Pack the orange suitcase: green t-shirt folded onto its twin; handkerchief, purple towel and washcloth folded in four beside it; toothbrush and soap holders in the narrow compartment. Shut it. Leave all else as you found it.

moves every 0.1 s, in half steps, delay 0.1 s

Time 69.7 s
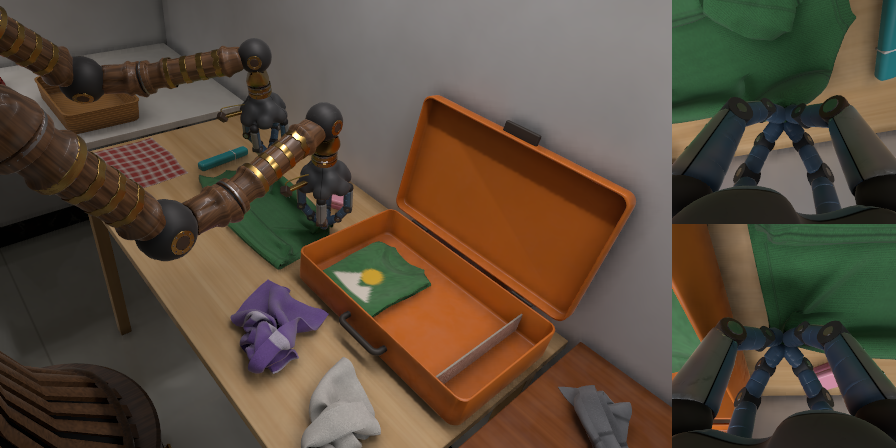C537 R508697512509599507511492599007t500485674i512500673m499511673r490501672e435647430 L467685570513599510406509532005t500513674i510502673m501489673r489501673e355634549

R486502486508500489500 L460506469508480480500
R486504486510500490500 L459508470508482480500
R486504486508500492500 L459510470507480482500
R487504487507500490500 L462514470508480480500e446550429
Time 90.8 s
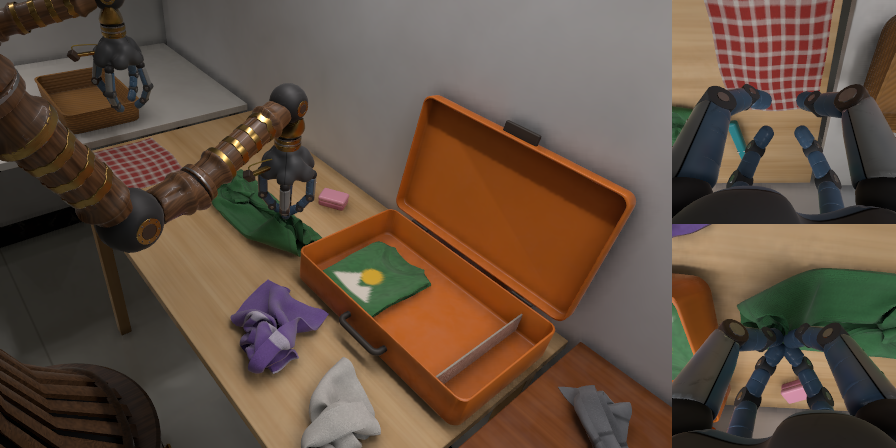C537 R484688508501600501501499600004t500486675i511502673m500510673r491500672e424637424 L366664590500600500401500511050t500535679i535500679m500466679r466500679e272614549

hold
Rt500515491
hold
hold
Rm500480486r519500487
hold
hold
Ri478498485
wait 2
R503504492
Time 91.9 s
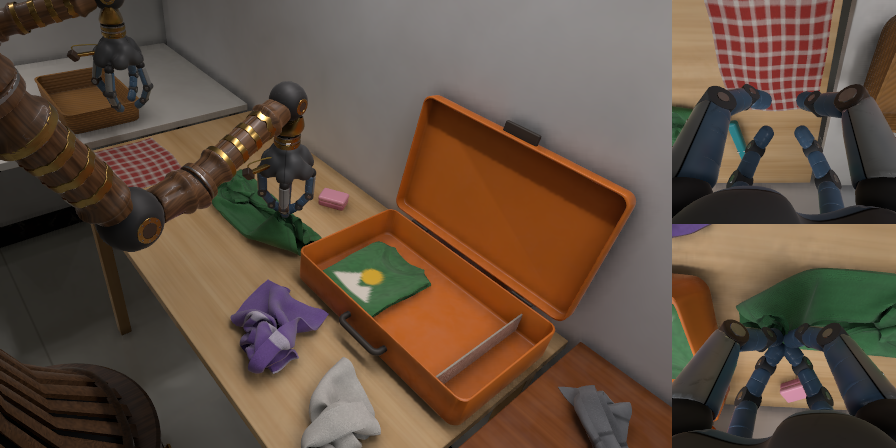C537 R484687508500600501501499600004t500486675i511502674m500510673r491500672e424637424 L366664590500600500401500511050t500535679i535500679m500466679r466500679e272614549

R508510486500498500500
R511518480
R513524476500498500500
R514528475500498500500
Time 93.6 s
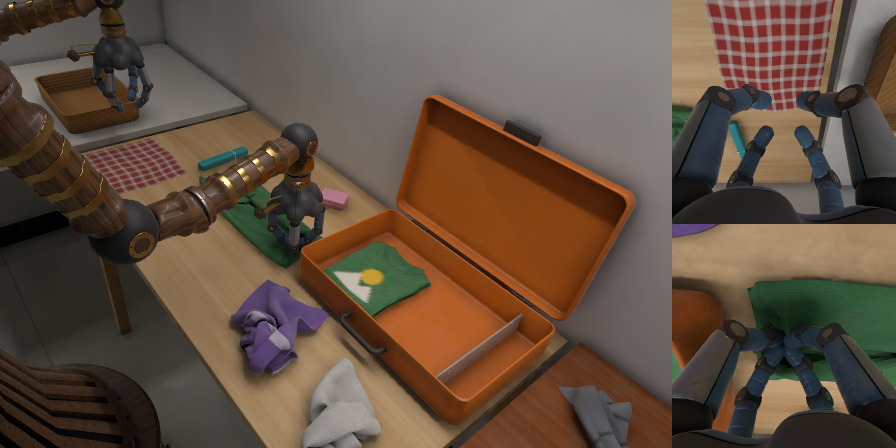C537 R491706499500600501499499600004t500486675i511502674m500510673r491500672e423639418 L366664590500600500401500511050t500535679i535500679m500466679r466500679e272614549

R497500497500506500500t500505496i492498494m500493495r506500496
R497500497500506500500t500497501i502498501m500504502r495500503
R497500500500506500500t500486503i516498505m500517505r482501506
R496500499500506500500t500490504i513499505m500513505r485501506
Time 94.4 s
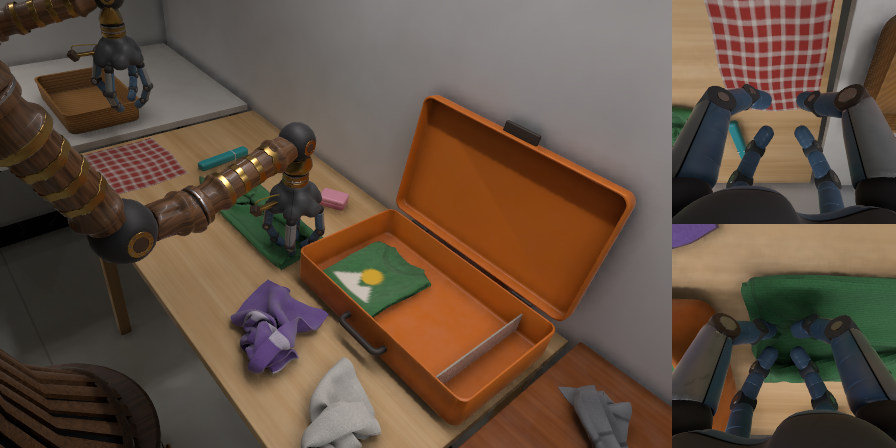C537 R490706499500600501507499600035t500473678i527500679m500527679r474500679e423639419 L366664590500600500401500511050t500535679i535500679m500466679r466500679e272614549

Rt500475500i525500499m500515499r477500499
Rt500478500i522500499m500512500r478500500
R499502496i516500500r482500501
Rt500499500i505500500m500497500r494500501
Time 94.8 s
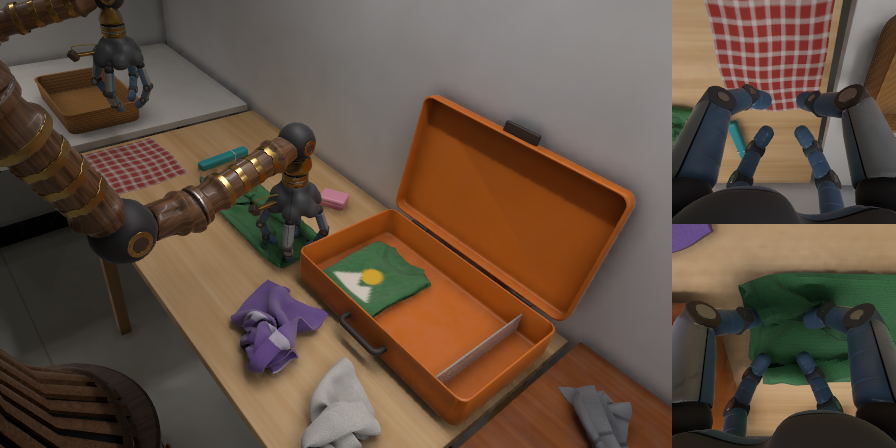C537 R489706499500600500509500600072t500448678i548500678m500540678r457500677e423639419 L366664590500600500401500511050t500535679i535500679m500466679r466500679e272614549

Rt500515497i482500496m500483494r515500496
Rt500525493i467500490m500471487r530499490
Rt500525491i465500487m500471485r533500487
Rt500516494i476500491m500480490r523500491
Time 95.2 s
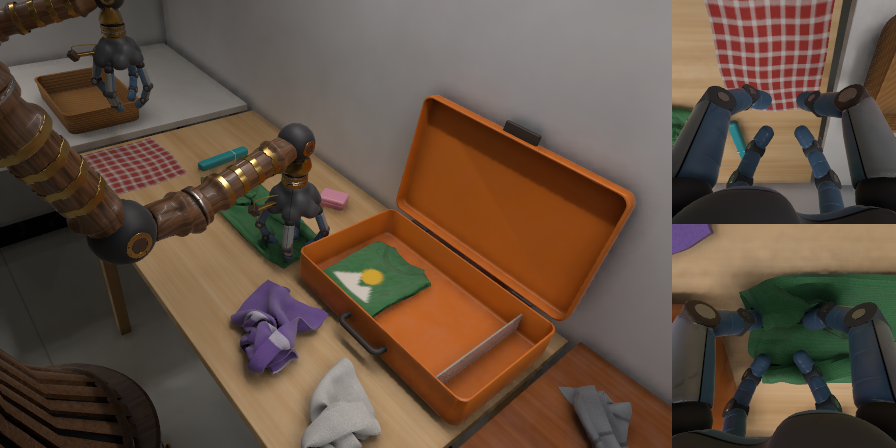C537 R489706499500600500509500600048t500459675i538500674m500527673r465500674e422639418 L366664590500600500401500511050t500535679i535500679m500466679r466500679e272614549

R499490499t500509498i488500497m500490497r512500497
R499478499t500503501i498500502m500498503r503500502
R499468499t500498504i505500506m500504506r496500505
R497460500t500495505i508500506m500507507r493500506
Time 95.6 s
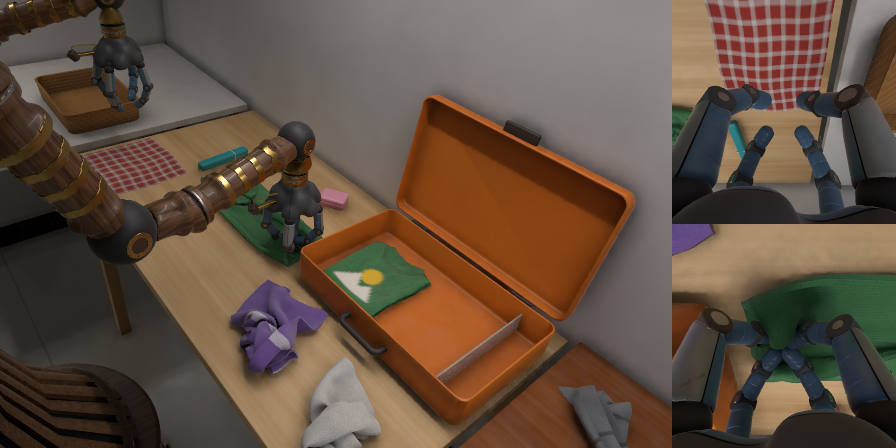C537 R489704499500600500509500600013t500476670i516500667m500509666r486500667e422639418 L366664590500600500401500511050t500535679i535500679m500466679r466500679e272614549

R496454504t500494505i509500506m500509507r491500506
R492450506i508500504m500508505r492500505
R486452511t500497502i507500504m500506504r494500504
R479454516500502500500t500493503i512500505m500519505r486500505
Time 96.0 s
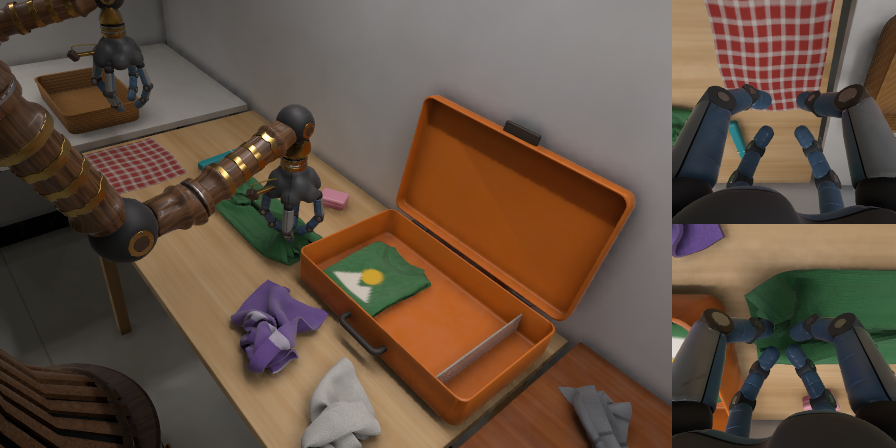C537 R488695500500600501509499600029t500470676i525500674m500518674r477500674e423639419 L366664590500600500401500511050t500535679i535500679m500466679r466500679e272614549

R472456523t500491503i513500504m500520504r485500504
R476468518t500493501
Rt500497500
R499498499
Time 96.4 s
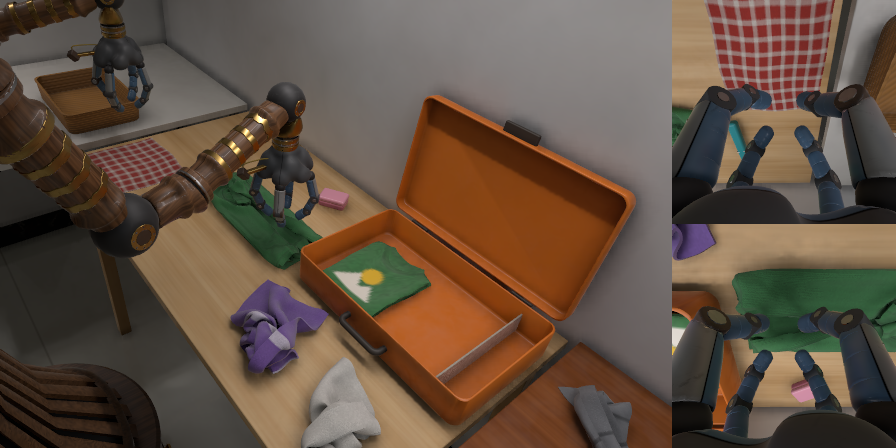C537 R483686505501600501510499599056t500461679i538500679m500537679r463500679e423638422 L366664590500600500401500511050t500535679i535500679m500466679r466500679e272614549

hold
R500498497
hold
R496496501t500501500i497500499m500498499r503500499
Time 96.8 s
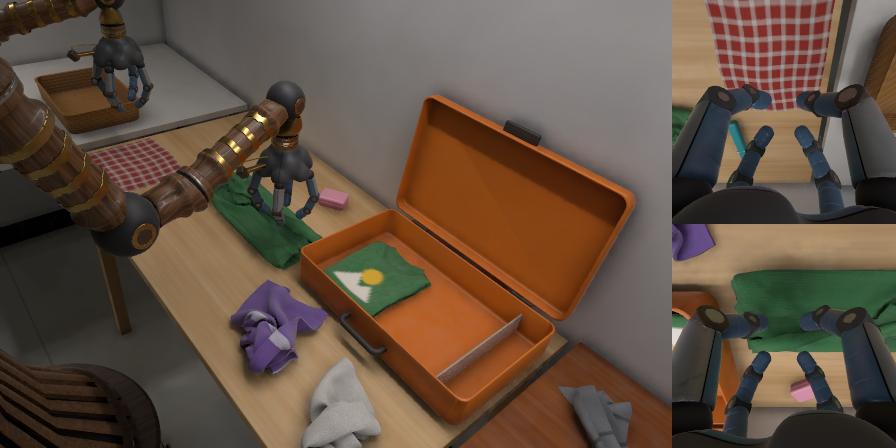C537 R483686505500600501510499599059t500460679i540500679m500539679r461500679e423638422 L366664590500600500401500511050t500535679i535500679m500466679r466500679e272614549

R489492511t500504498i492500497m500493497r508500497
R479490521t500501500i498500499m500499500r502500499
R472488531t500504499i495500498m500495498r506500498
R463486540t500506498i491500497m500491497r509500497
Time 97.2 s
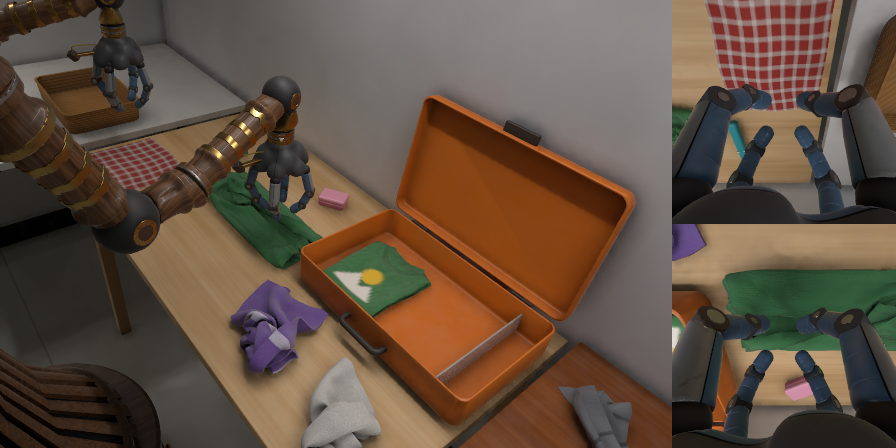C537 R480684509500600501510499599054t500462678i535500678m500536678r465500678e422637423 L366664590500600500401500511050t500535679i535500679m500466679r466500679e272614549

R456484550t500500501i502500501m500502501r497500501
R452486557
R448488561
R446490562
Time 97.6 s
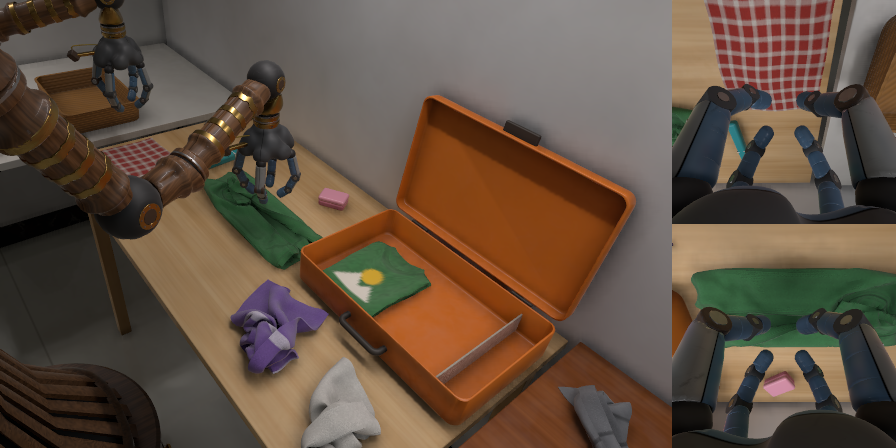C537 R470681521501600500510500599053t500464679i536500678m500536678r465500678e422635430 L366664590500600500401500511050t500535679i535500679m500466679r466500679e272614549

R446492565
R445496564
R446500562
R448504564501500501500
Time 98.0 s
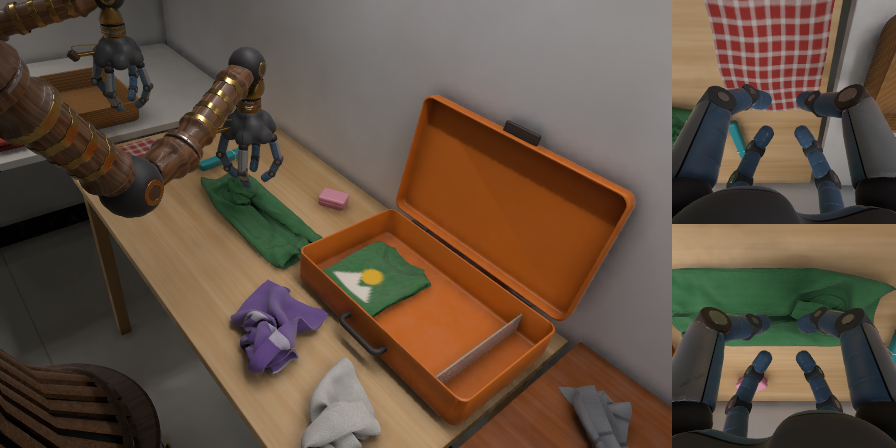C537 R458681536501600500510500599055t500463679i537500678m500537679r463500678e421631439 L366664590500600500401500511050t500535679i535500679m500466679r466500679e272614549

R449510565
R451514564
R452518559
R458518551
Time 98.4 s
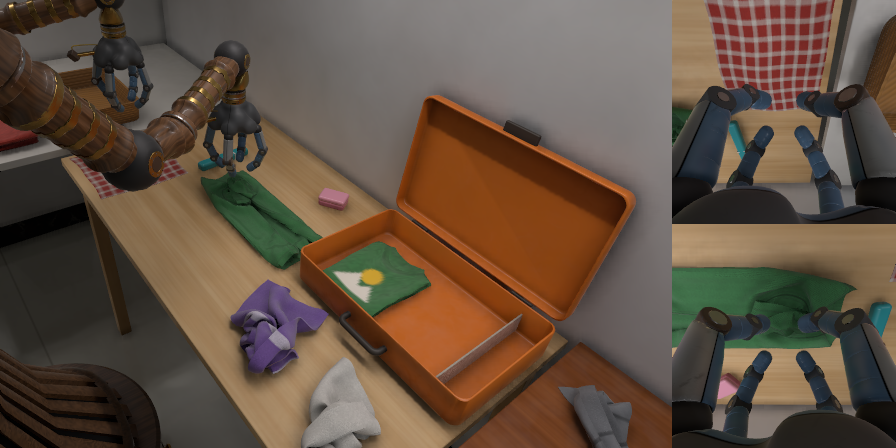C537 R447684551500600499511501599055t500463679i537500678m500537679r463500678e419624450 L366664590500600500401500511050t500535679i535500679m500466679r466500679e272614549

R465518544
R472516534
R480512525
R486508517
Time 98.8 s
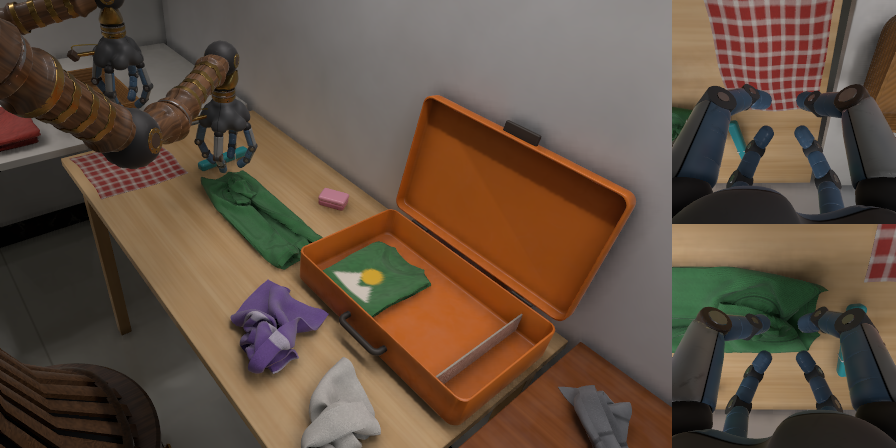C537 R439688561500600500510500599055t500463679i537500678m500537679r463500678e416618458 L366664590500600500401500511050t500535679i535500679m500466679r466500679e272614549

hold
hold
hold
hold
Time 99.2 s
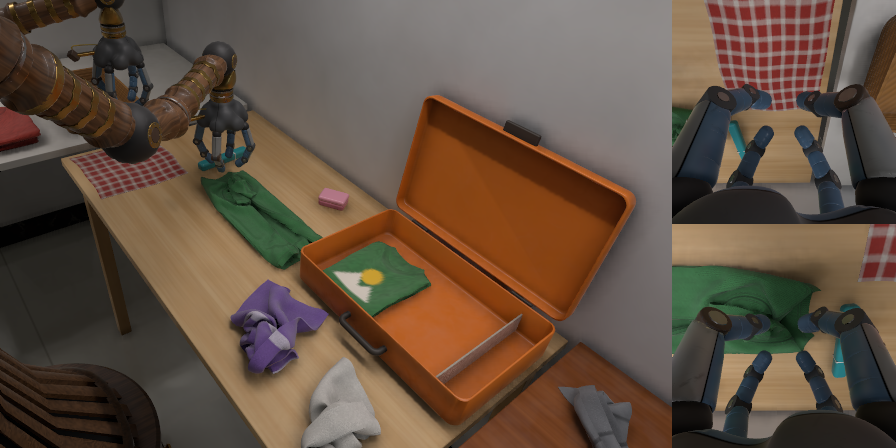C537 R438689563500600500510500599055t500463679i537500678m500537679r463500678e416617460 L366664590500600500401500511050t500535679i535500679m500466679r466500679e272614549

R497506500499500499500
R494514503497500497500
R494522506497500497500
R493526507496500496500
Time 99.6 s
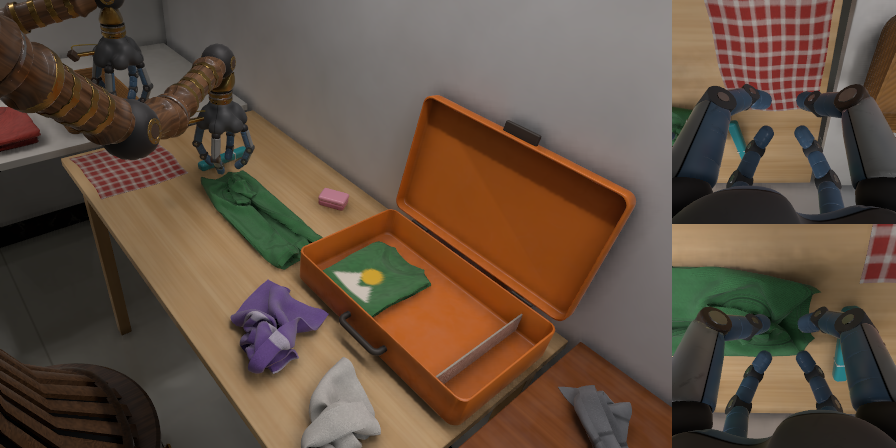C537 R437692564501600499511501599055t500463679i537500678m500537679r463500678e416615462 L366664590500600500401500511050t500535679i535500679m500466679r466500679e272614549

R494530506496500496500
R497532503496500496500
R497532500
R497528497
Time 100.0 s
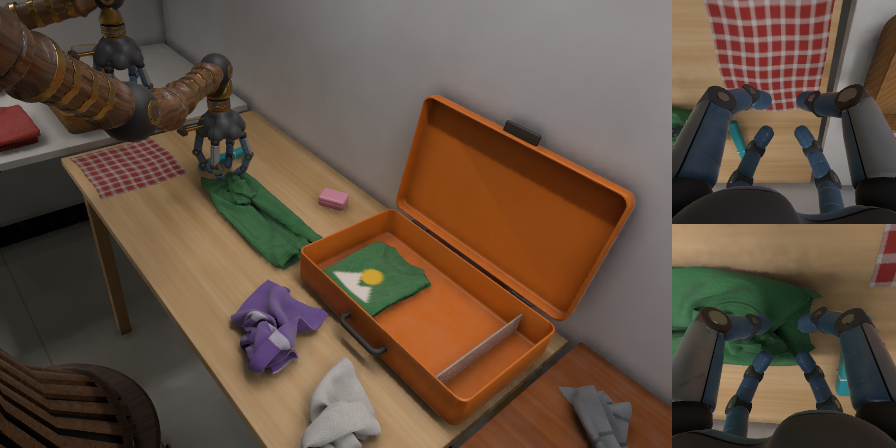C537 R437699565504600494511505599055t500463679i537500678m500537679r463500678e414610467 L366664590500600500401500511050t500535679i535500679m500466679r466500679e272614549

R499522496501500499500
R500516494
R500506497
hold
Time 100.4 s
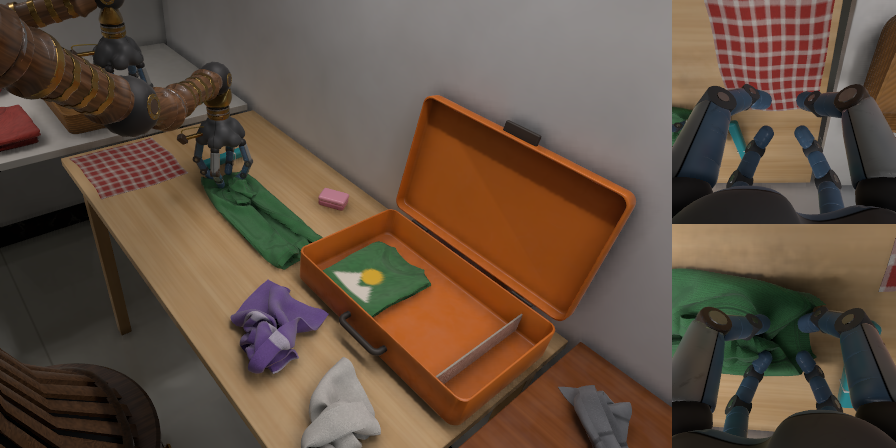C537 R437704565505600495511505599055t500463679i537500678m500537679r463500678e414608469 L366664590500600500401500511050t500535679i535500679m500466679r466500679e272614549

R500496497
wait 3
R499496496
hold
hold
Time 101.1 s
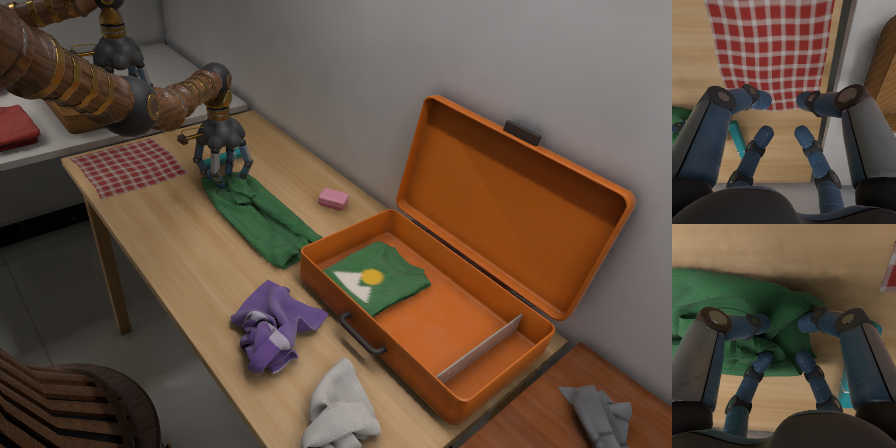C537 R437704565505600495511505599055t500463679i537500678m500537679r463500678e414608469 L366664590500600500401500511050t500535679i535500679m500466679r466500679e272614549

hold
R500498494
R500502494
R499504496
R499504496
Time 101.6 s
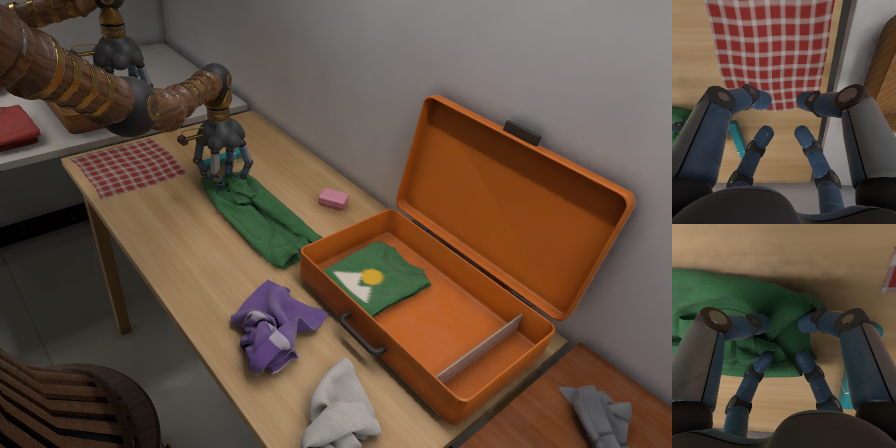C537 R437705565504600495511505599055t500463679i537500678m500537679r463500678e414608469 L366664590500600500401500511050t500535679i535500679m500466679r466500679e272614549

R500504497
hold
R499500496
hold
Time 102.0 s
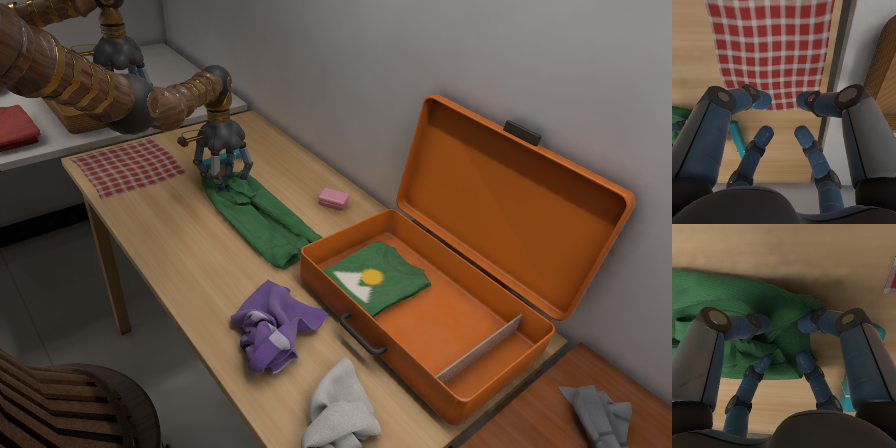C537 R437706565505600495511505599055t500463679i537500678m500537679r463500678e414607470 L366664590500600500401500511050t500535679i535500679m500466679r466500679e272614549

R500500494r500501501
R500502494
hold
Rm499500501
R500502494i500500501
Rr499501500
R500504494t500501500r501500500
Rt500507497i491500496m500490496r511500496
R500502494t500514494i482500492m500481492r520500491
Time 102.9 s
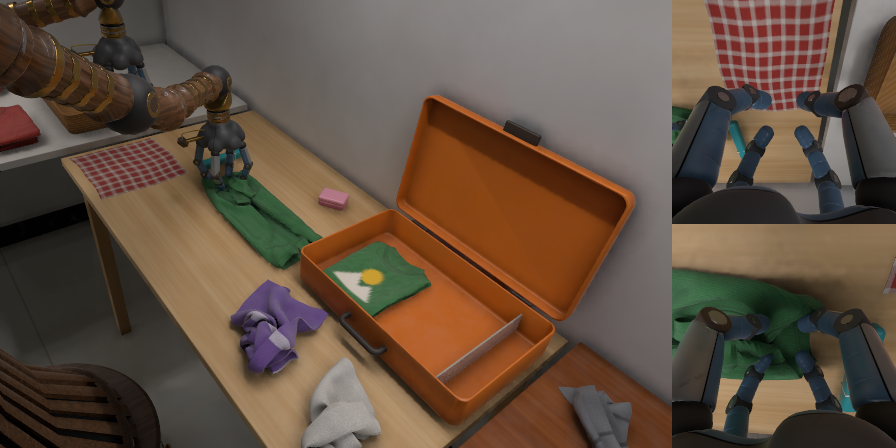C537 R437706565504600495511504599053t500463679i536500679m500536679r464500679e414607470 L366664590500600500401500511050t500535679i535500679m500466679r466500679e272614549

Rt500516493i478500490m500478490r523500489
Rt500516492i478500488m500477488r523500487
R499498496t500512494i483500491m500483491r517500491
R499500496t500507498i491500497m500491496r509500497
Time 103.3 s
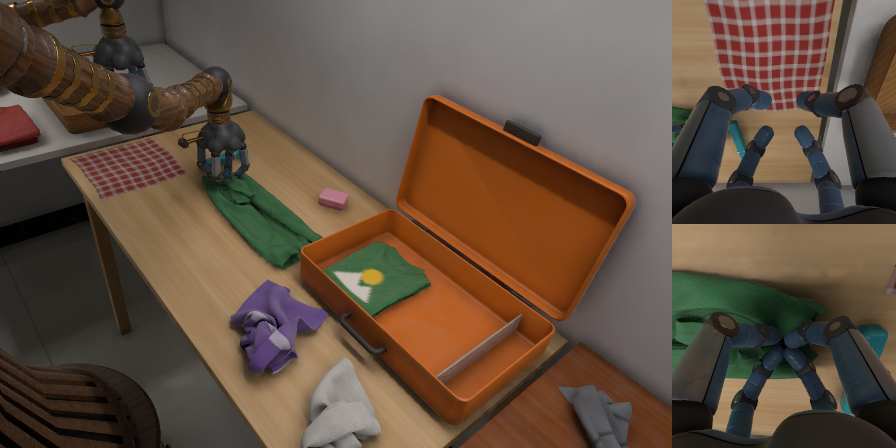C537 R437707565504600495511505599009t500482670i512500667m500511668r489500667e414607470 L366664590500600500401500511050t500535679i535500679m500466679r466500679e272614549

R499500496t500502501i498501501m500497500r503501501
R499500496t500501502i501501502m500500502r500501502
Rt500498502i504501503m500503503r497500503
R500500494t500496503i507501505m500505504r494500505
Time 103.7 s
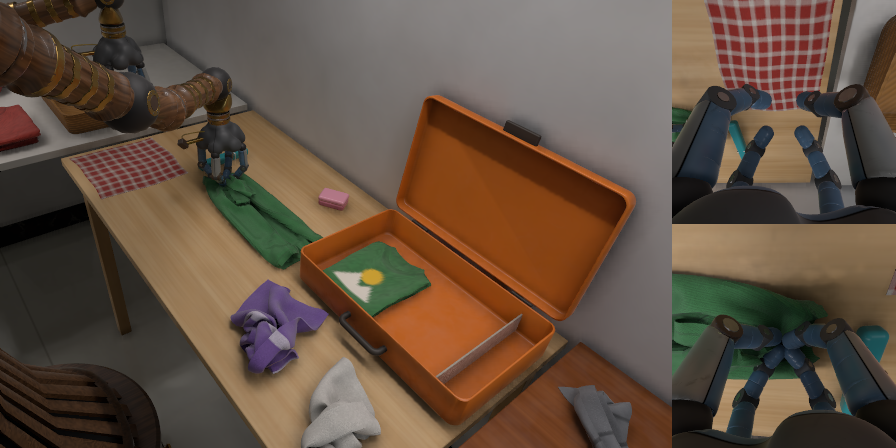C537 R437707565505600495511505599010t500483673i512500670m500512670r489500669e414607470 L366664590500600500401500511050t500535679i535500679m500466679r466500679e272614549

Rt500495503i508500505m500507504r493500505
R500502494t500494504i508500505m500507504r493500505
Rm500506504r493500504
Rt500494504i505500503m500505503r493500504
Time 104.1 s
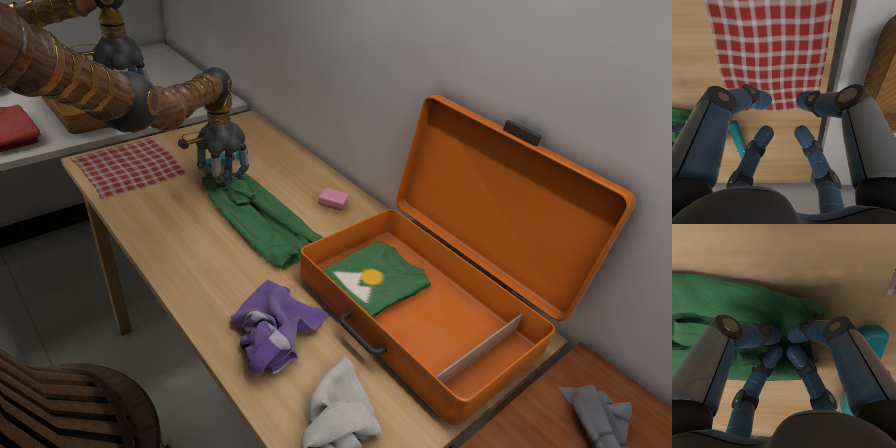C537 R437707565505600495511505599019t500481674i520500675m500519675r484500674e414606470 L366664590500600500401500511050t500535679i535500679m500466679r466500679e272614549

hold
Ri504500502m500504502r494500503
Rt500494503i504500502m500504502r493500503
R499504493i505500502m500504502r494500503
Rt500500501i495500498m500495498r504500499
Rt500508497i485500493m500485492r514500493
Rt500513493i478500487m500478487r521500487
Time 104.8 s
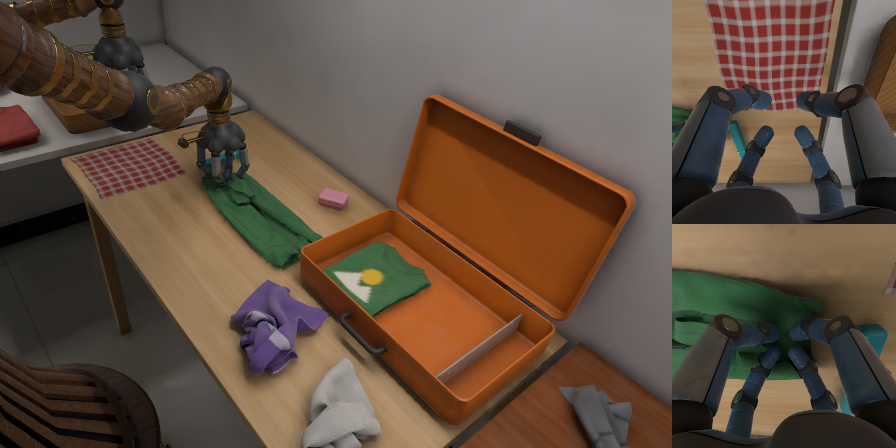C537 R437707565505600495511505599023t500479676i522500676m500521676r481500676e414606471 L366664590500600500401500511050t500535679i535500679m500466679r466500679e272614549

R500502494t500514492i478500486m500478486r521500486
Rt500512493i483500489m500484490r519500488
R499502496
hold
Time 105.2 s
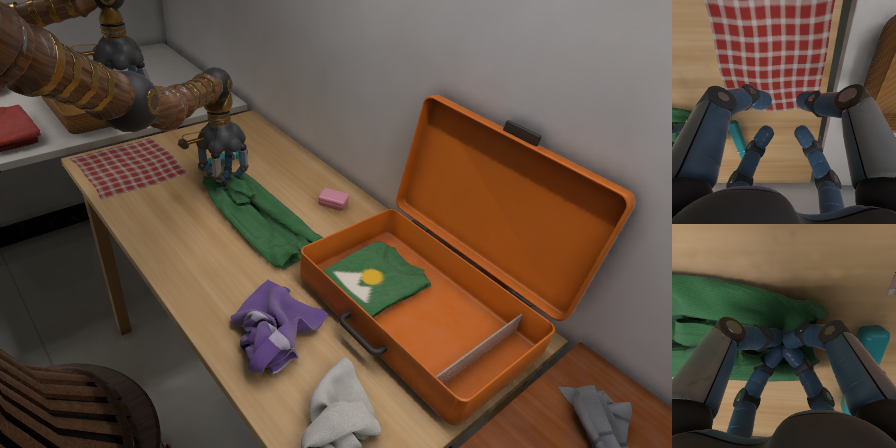C537 R437708565505600495511505599005t500485673i512500671m500509671r489500672e414606470 L366664590500600500401500511050t500535679i535500679m500466679r466500679e272614549

Rt500512493i483500489m500485490
R500504494
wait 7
R499502496
hold
hold
R499504493
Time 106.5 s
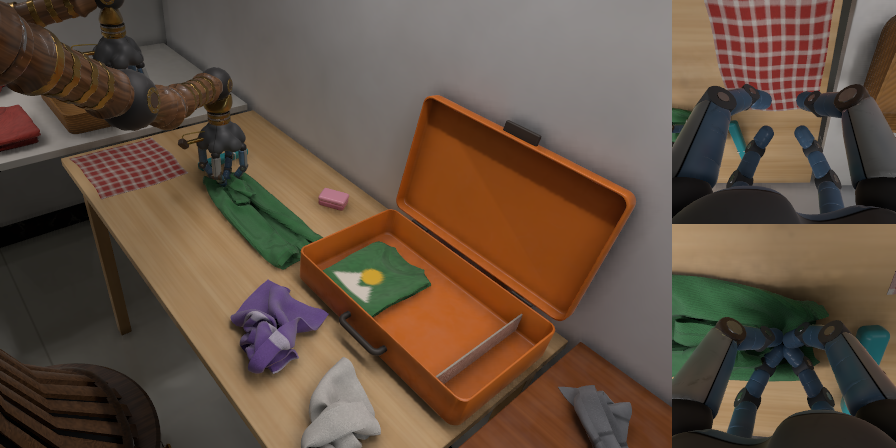C537 R437707565505600495511505599005t500485673i512500672m501510671r489501672e414606471 L366664590500600500401500511050t500535679i535500679m500466679r466500679e272614549

hold
Rr519499488
R499504496
hold
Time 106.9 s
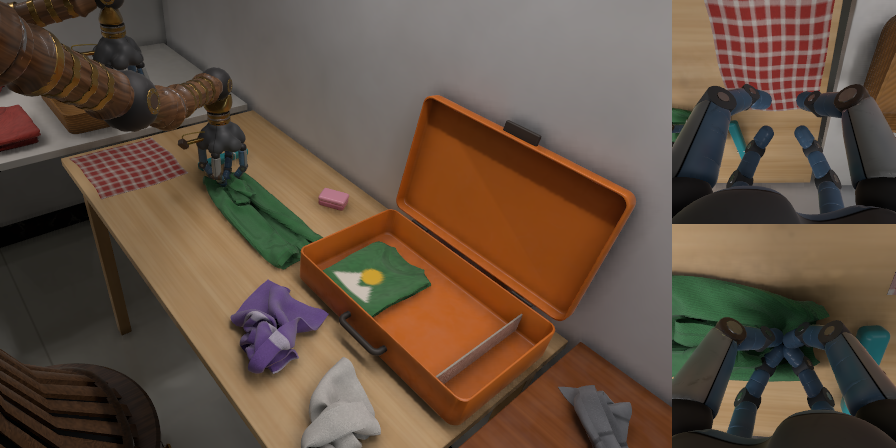C537 R437708565505600495511505599005t500485673i512500672m501510671r489501672e414606471 L366664590500600500401500511050t500535679i535500679m500466679r466500679e272614549

Rm499484490r519499487
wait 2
R499496493t500513493i482500489
R500486492
R501472490i482500488
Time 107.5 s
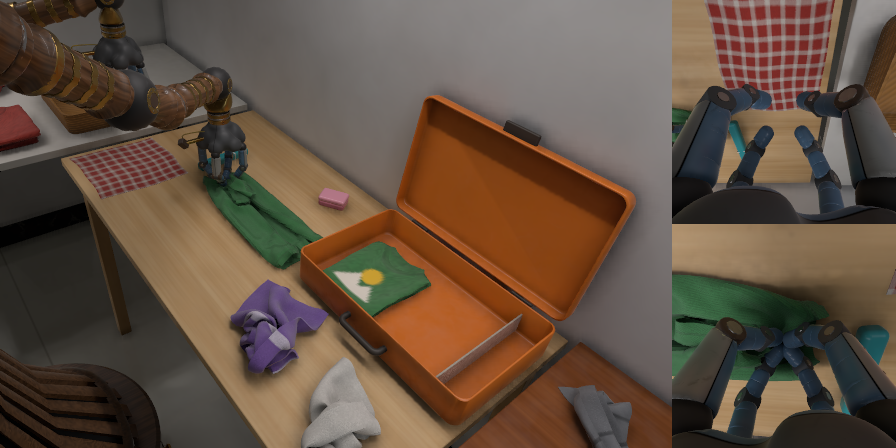C537 R437707565505600495511505599005t500485674i512500672m501509671r489501673e414606470 L366664590500600500401500511050t500535679i535500679m500466679r466500679e272614549

R504456487t500513492i481500488m500483489r520499487
R508450483
R513450479m500482488r520499486
R518454473t500514492i481500487r521499486
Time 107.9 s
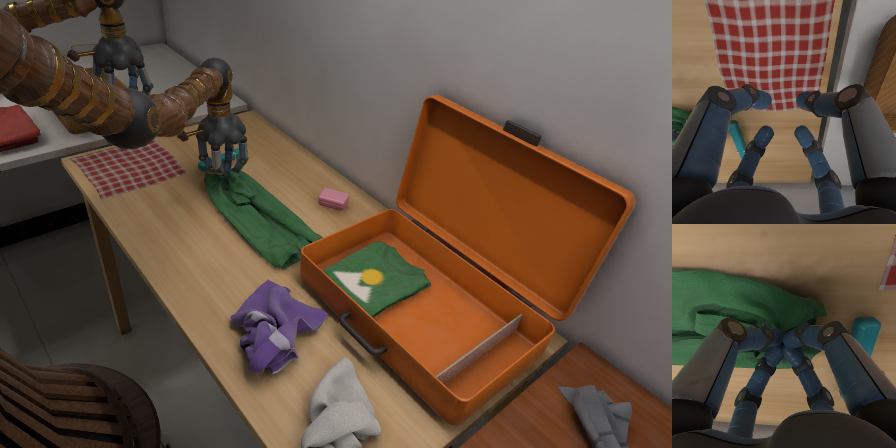C537 R438699563505600495511504599005t500485674i511500673m501510672r489501673e415613464 L366664590500600500401500511050t500535679i535500679m500466679r466500679e272614549

R521458470
R520466472
R518476476t500515491i480500487
R513484484m499481487
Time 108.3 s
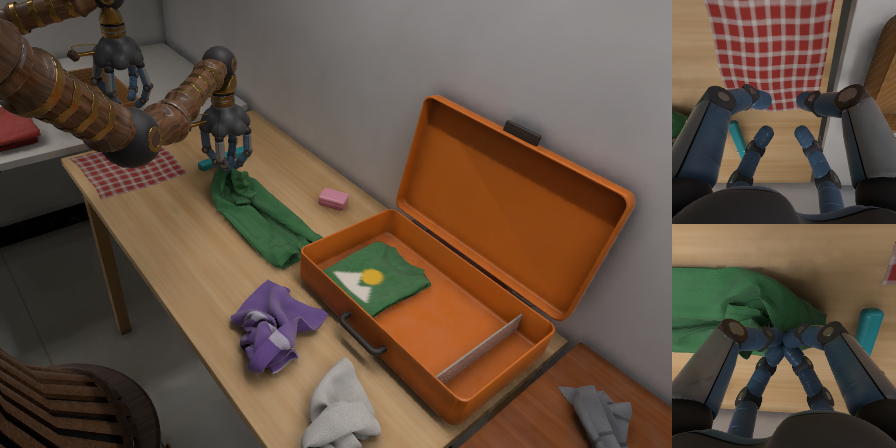C537 R442690558504600496511504599005t500485675i511500673m501510672r490501674e417618458 L366664590500600500401500511050t500535679i535500679m500466679r466500679e272614549

hold
Rr521498485
Ri480500486
hold
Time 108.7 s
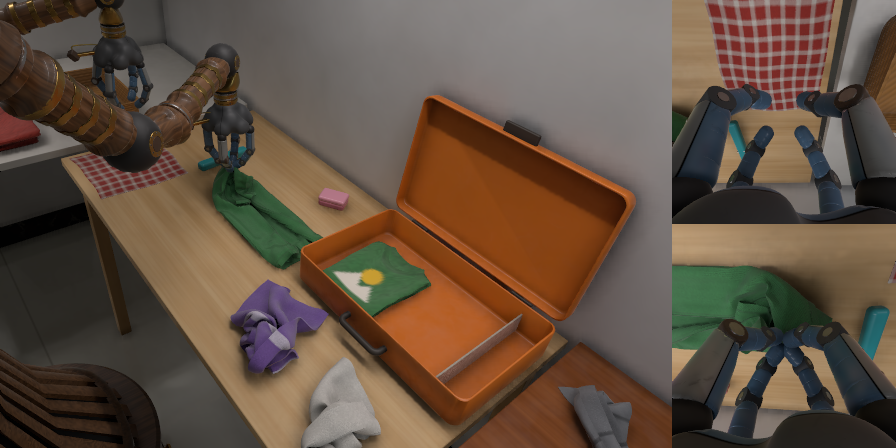C537 R444688556504600495511504599005t500485675i511500673m501510672r490502674e417619457 L366664590500600500401500511050t500535679i535500679m500466679r466500679e272614549

hold
hold
hold
hold
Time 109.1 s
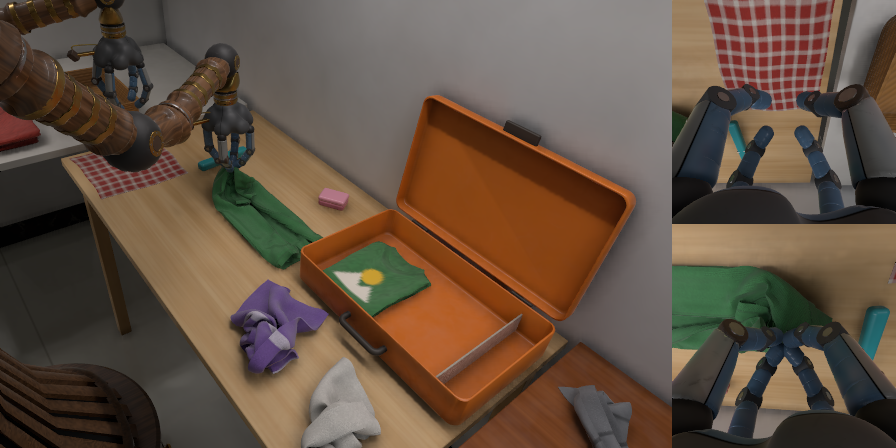C537 R444688556505600495511505599005t500485675i511500673m501510672r490502674e417619457 L366664590500600500401500511050t500535679i535500679m500466679r466500679e272614549

hold
hold
hold
hold
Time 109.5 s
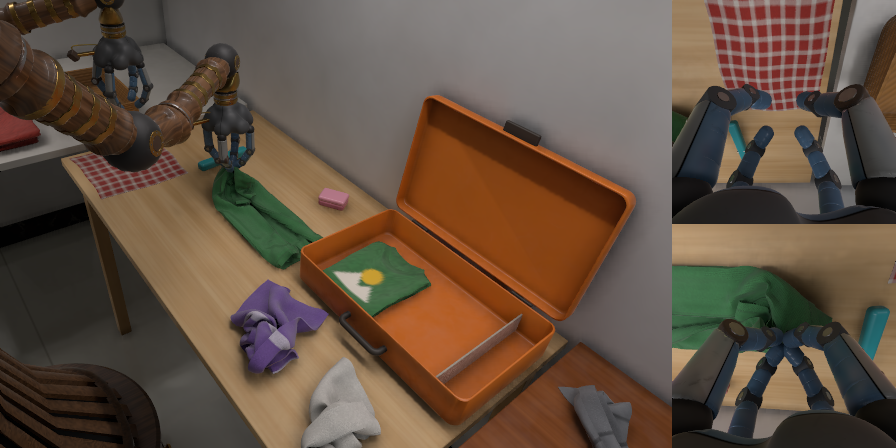C537 R444688556505600495511505599005t500486675i511500673m501510672r490502674e417619457 L366664590500600500401500511050t500535679i535500679m500466679r466500679e272614549

hold
hold
hold
hold
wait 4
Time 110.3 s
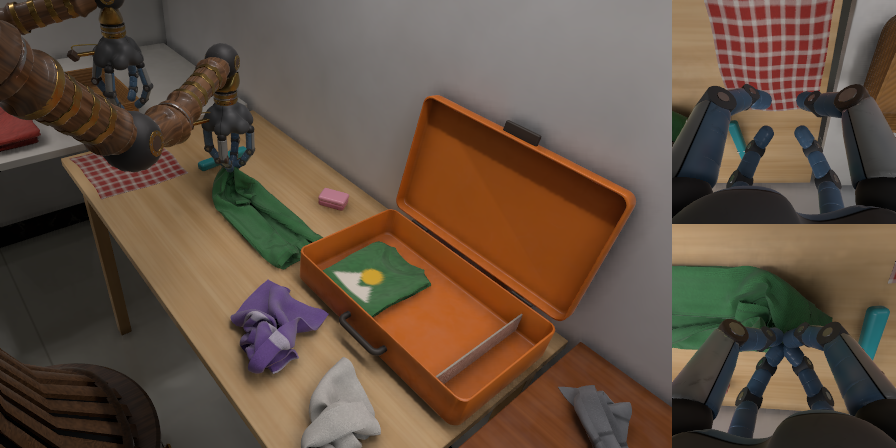C537 R444689556505600495511505599005t500486675i511500673m501510672r490502674e417619457 L366664590500600500401500511050t500535679i535500679m500466679r466500679e272614549

hold
hold
hold
hold
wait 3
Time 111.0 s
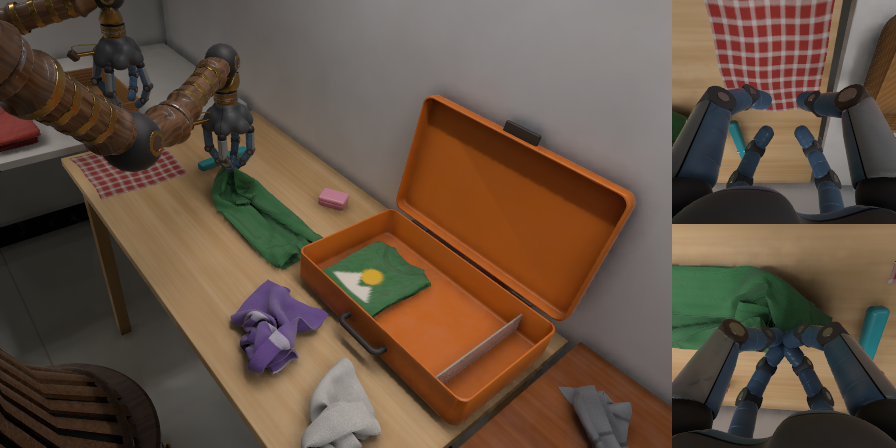C537 R444689556505600495511505599005t500486675i511500673m501510672r490502674e417619457 L366664590500600500401500511050t500535679i535500679m500466679r466500679e272614549

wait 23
R506490489501500501500
R511484480503500503500
R518478473504502504500
R524474467504502504500
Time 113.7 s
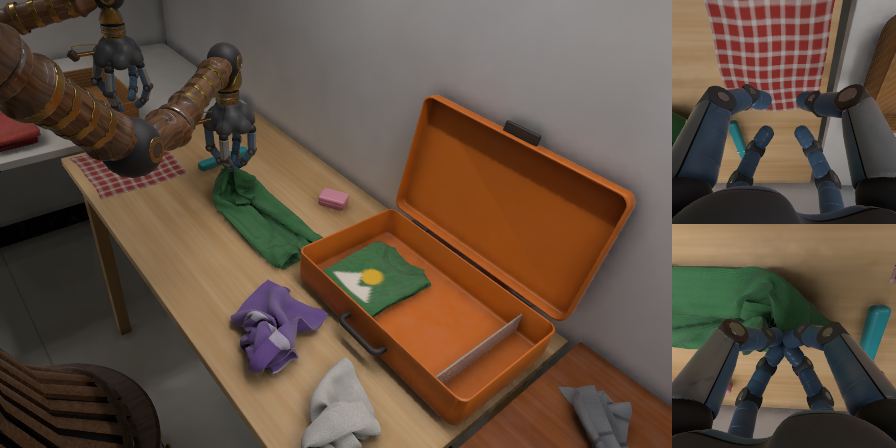C537 R445686553503600496511503599005t500486675i511500673m501510672r490502674e418621455 L366664590500600500401500511050t500535679i535500679m500466679r466500679e272614549

R531472460506500506500
R537474455506500506500
R541482448507500507500
R544492442507500507500
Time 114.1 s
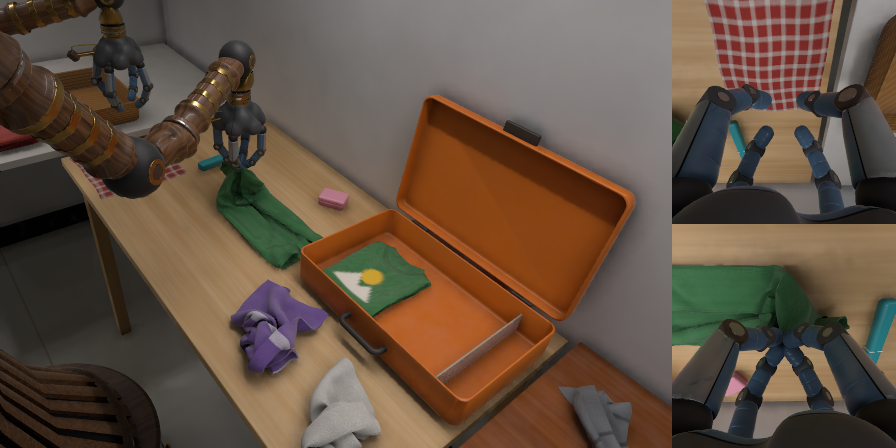C537 R452681545499600502511499599005t500486675i511500673m501510672r490502674e420626447 L366664590500600500401500511050t500535679i535500679m500466679r466500679e272614549

R547498439507500507500
R547500439507500507500
R547502439506500506500
R547502439506500506500
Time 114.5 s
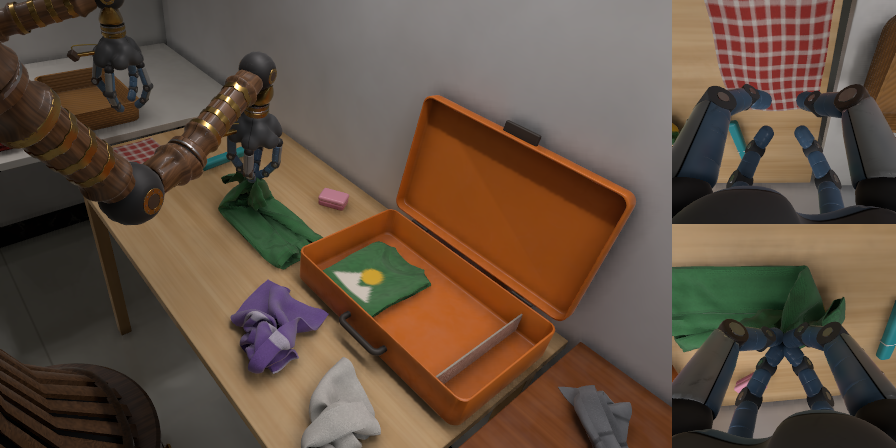C537 R463680532494599508511493599005t500486675i511500673m501510672r490501674e422632436 L366664590500600500401500511050t500535679i535500679m500466679r466500679e272614549

R545506441508500506500
R544510442510500507500
R542518443508500508500
R544526445508500508500
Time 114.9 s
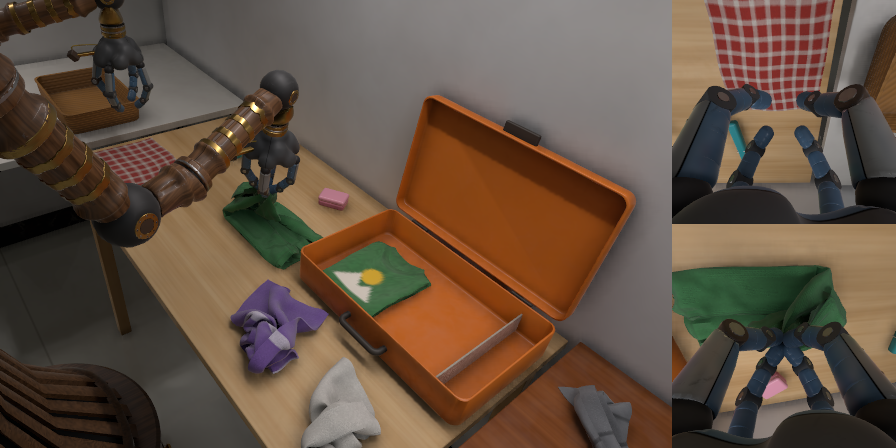C537 R473682519489598515512487598005t500486675i511500673m501510672r490501674e422636426 L366664590500600500401500511050t500535679i535500679m500466679r466500679e272614549

R541532448508502508500
R535534453508502506500
R530532459507500504500
R524528465504500504500
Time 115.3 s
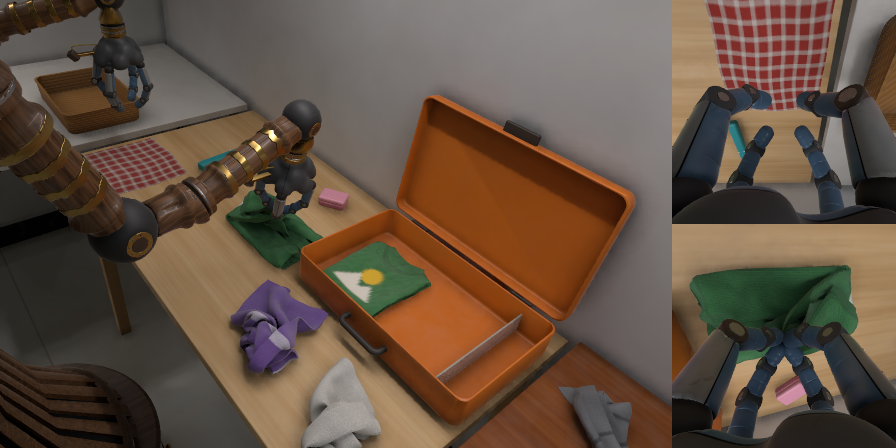C537 R481690509483596521513481597005t500486675i511500673m501510672r490501674e423639419 L366664590500600500401500511050t500535679i535500679m500466679r466500679e272614549

R520522475504500504500
R514516480504500501500
R506508489
R501502496
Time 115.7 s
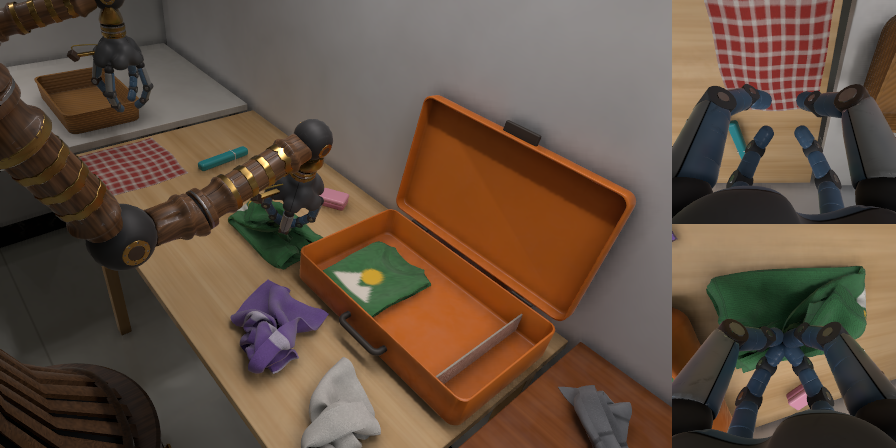C537 R485695504481595524513478597005t500486675i511500673m501510672r490501674e423640416 L366664590500600500401500511050t500535679i535500679m500466679r466500679e272614549

hold
hold
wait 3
R499500499501500501500
hold
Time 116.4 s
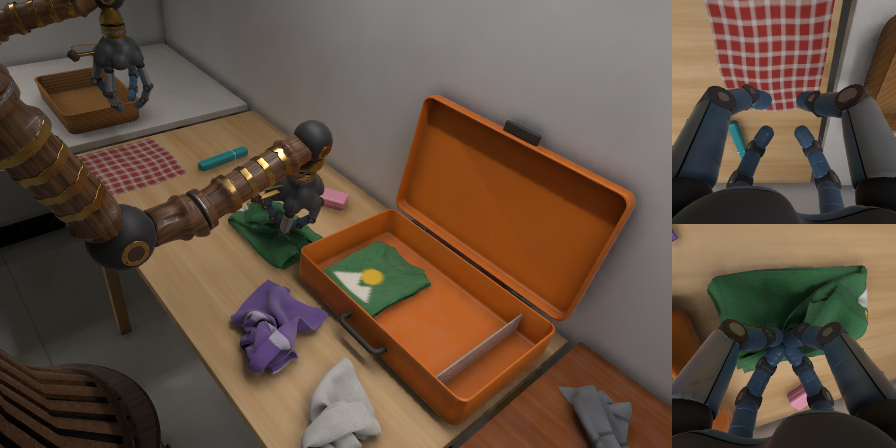C537 R485695504481595524513478597004t500486675i511500673m501509672r490500673e423640416 L366664590500600500401500511050t500535679i535500679m500466679r466500679e272614549

R500498497
hold
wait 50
R499514499490500493500
R499528499482500484500
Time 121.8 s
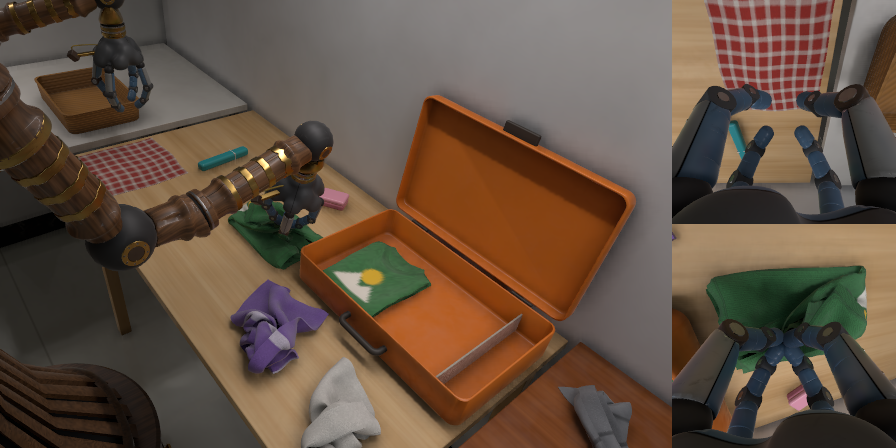C537 R485695504481595523513479597004t500486675i511500673m501509672r491500673e423640416 L366664590500600500401500511050t500535679i535500679m500466679r466500679e272614549

R497534500479500482500
R499530501480500483500
R501516499
R500504497497500497500
